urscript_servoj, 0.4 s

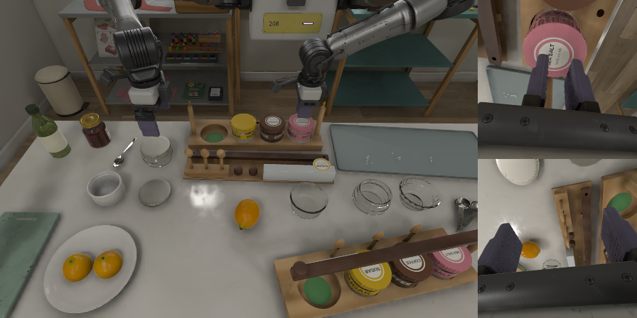R joints 113 49 -119 78 -73 83 -62, 599 -389 213, 0 0 -100, -100 5 0, 94. L joints 109 15 -117 107 102 -64 -6, 449 8 119, 0 -1 -100, -100 1 0, 22. Torso joints 382. Base. Camera 1133 -179 646, -68 -1 -74, -1 100 -1
servoj([1.9791, 0.8507, -2.0688, 1.3679, -1.2740, 1.4503, -1.0904]) # right
rq_move(0) # right
servoj([1.8951, 0.2539, -2.0445, 1.8664, 1.7872, -1.1140, -0.0975]) # left
rq_move(194) # left
set_torso([0.382])
set_base([0.000, 0.000, 0.0000])

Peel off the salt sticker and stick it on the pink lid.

servoj([1.8529, 0.2442, -2.0642, 1.8442, 1.7484, -1.0945, -0.0960]) # left
set_base([0.000, 0.000, -0.0002])
